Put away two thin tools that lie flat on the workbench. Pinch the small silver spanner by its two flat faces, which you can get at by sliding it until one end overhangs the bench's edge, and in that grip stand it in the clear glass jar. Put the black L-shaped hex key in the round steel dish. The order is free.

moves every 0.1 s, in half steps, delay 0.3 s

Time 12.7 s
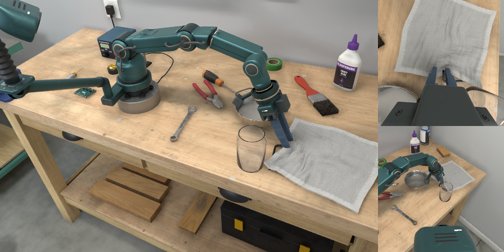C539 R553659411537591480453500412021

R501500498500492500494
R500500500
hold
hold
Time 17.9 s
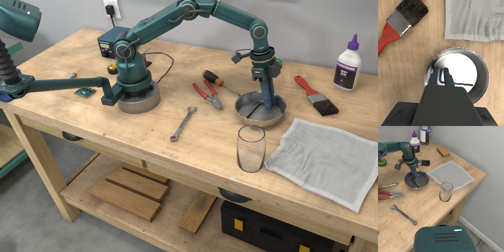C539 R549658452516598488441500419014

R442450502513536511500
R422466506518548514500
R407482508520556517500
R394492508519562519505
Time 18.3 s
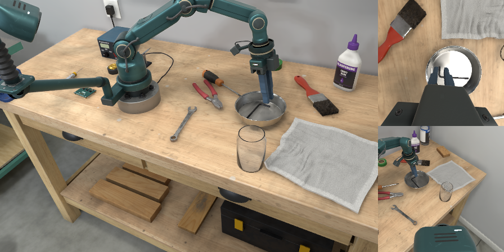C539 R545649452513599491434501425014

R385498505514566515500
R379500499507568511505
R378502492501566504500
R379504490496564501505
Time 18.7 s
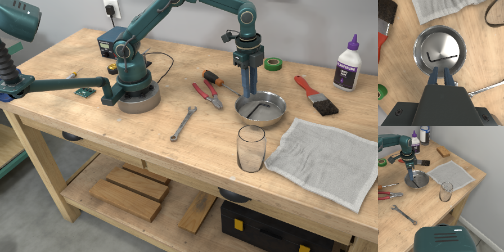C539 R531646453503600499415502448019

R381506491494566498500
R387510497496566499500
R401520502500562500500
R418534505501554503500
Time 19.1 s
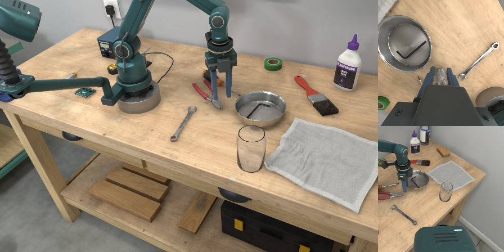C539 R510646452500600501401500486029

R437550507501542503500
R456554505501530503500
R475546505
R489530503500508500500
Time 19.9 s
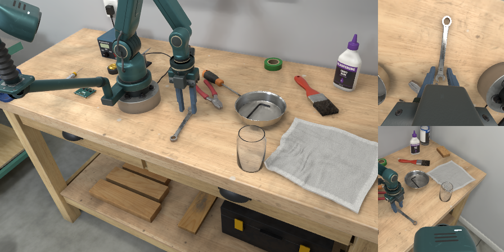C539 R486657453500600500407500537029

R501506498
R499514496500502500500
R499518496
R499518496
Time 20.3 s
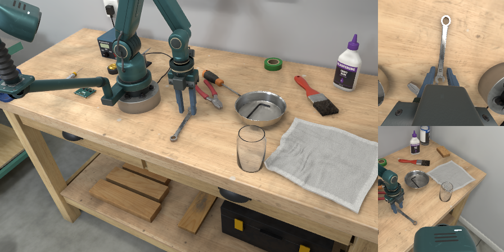C539 R485658453500600500407500537029

R499512497
hold
hold
R500500500500500500471
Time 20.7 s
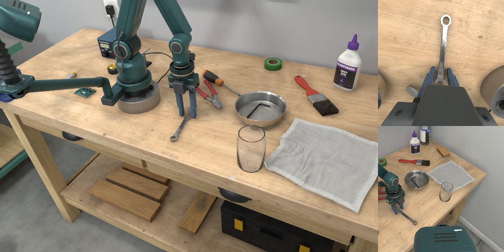C539 R485661452500600500408500538029

hold
hold
hold
hold
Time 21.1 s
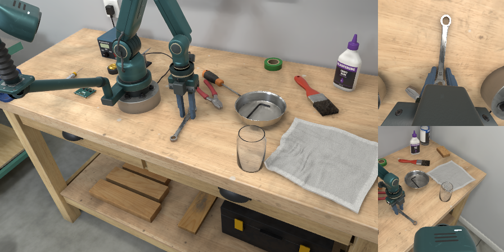C539 R485661452500600500408500538014

hold
R502500494500498500500
R506500489
R510502476500494500500
R515502461500492500500
R520502445500486500500
R526502433500484500500
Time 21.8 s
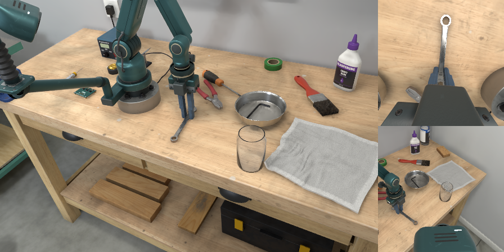C539 R486661451500600500407500537014

R530502421500480500500
R532502414500480500500
R533502412498480499500
R533502412498480499500
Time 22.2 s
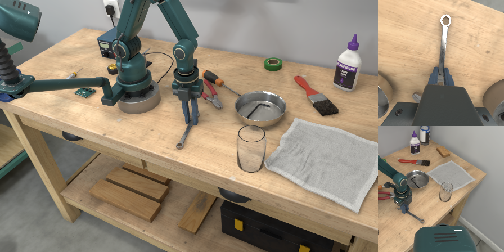C539 R489661443500600500405500531014

R533502412498480499500
R531502411498480499500
R530502413498480499500
R528502419497480501500
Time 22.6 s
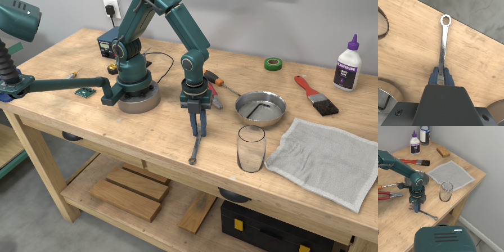C539 R495661426500600501402500518014

R527500431496484501500
R522500444498488499500
R515500461498492499500
R510500474498494499500
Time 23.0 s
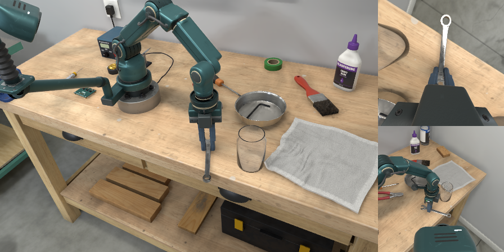C539 R500661413500600501400500507014

R504500487
hold
hold
hold
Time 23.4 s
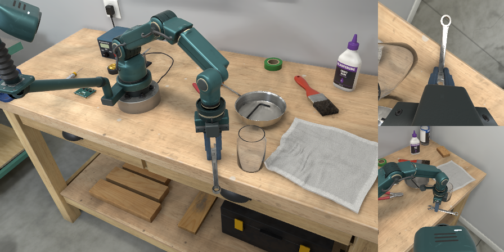C539 R503661405500600501400500500014

R501500498500500500516
hold
hold
hold
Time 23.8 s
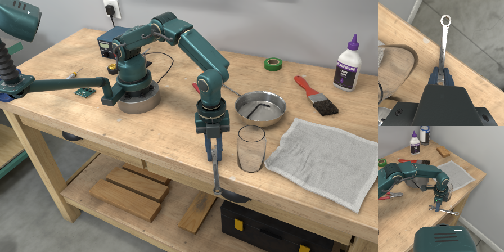C539 R503661404500600500400500500014

hold
R501490498
R502478494499500496500
R502468480500502485500
R500466462502506473500
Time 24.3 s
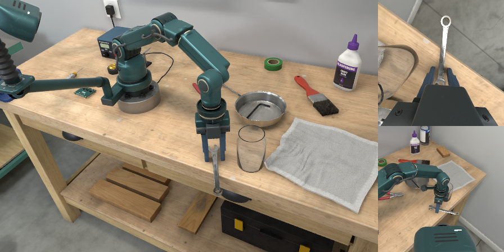C539 R503661404500600500400500500030

R497476438503508459500
R495488418498510447507
R489502398492514434500
R484508386483518427505
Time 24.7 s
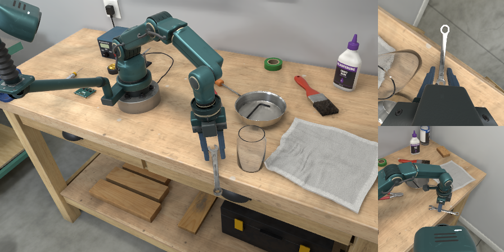C539 R503656399510599501401510502030

R488516389481522422500
R496522402478522424500
R509526425481522429500
R521524448483520436500
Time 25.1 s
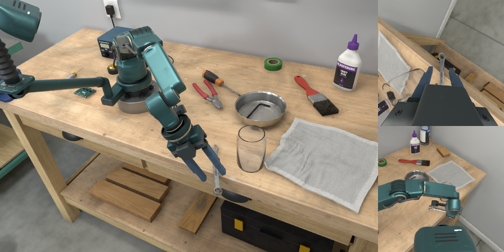C539 R502657382548587494413549509042

R528520467487518448500
R526516479490514459503
R521510488492510472500
R513506494495508482500
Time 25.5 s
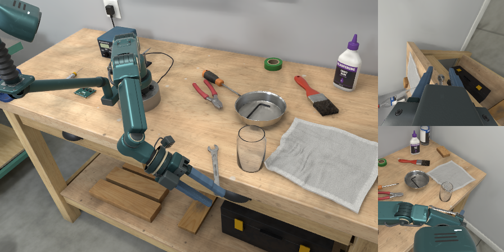C539 R504662369580555476446583511042

R508502496497504491500
hold
hold
R500500500
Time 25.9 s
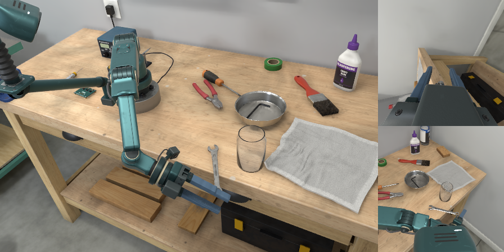C539 R507663367585543470458590511045

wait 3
R501500504501498498500
R503500511501494498500
R503498522499490496500
R504496533499484496500
R505496544498478493500
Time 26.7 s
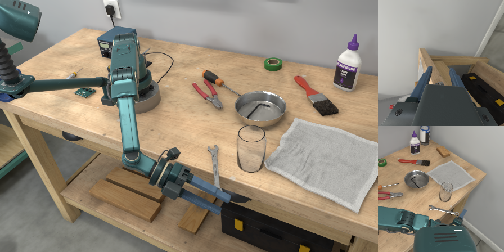C539 R507663367586542471459591510045

R505498550499472491500
R505498550499474491500
R505498544501476492500
R502498532500482494500
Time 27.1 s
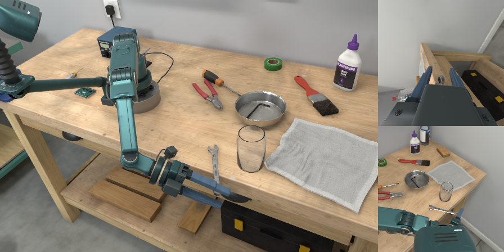C539 R508663372589540478461592506045

R501498521
R501500511501494498500
hold
hold
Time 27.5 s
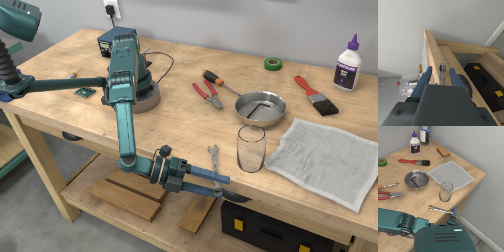C539 R508662380593535491465594500045

R500500500500500500489
hold
hold
R500500500
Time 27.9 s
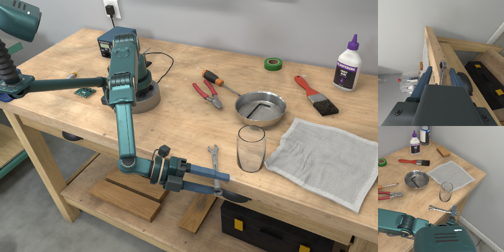C539 R508662381594534494466594500045

R500500500500500500466
hold
hold
hold
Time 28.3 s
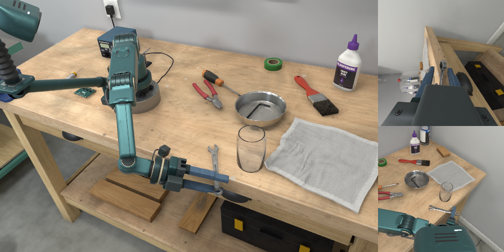C539 R508662381594534493466594500034

hold
hold
R500492500
R503480499
R505458497495498496500
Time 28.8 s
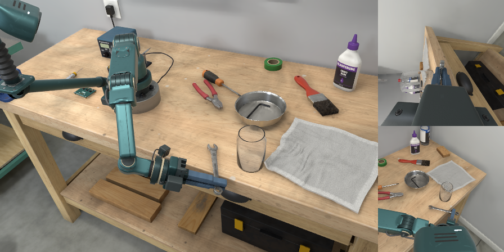C539 R508662381594534493466594500004

R509438499492496493500
R515412499483492486500
R525392502476490477500
R532378504464486469500
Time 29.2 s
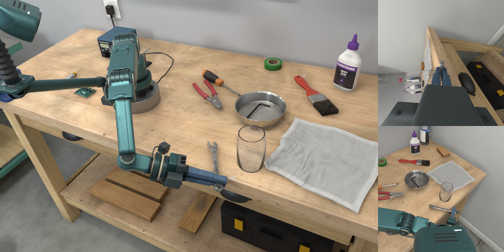C539 R509658381594533493467594498004

R538370506455484464500
R543368510448482464500
R548368513447484468500
R555374518445486476500
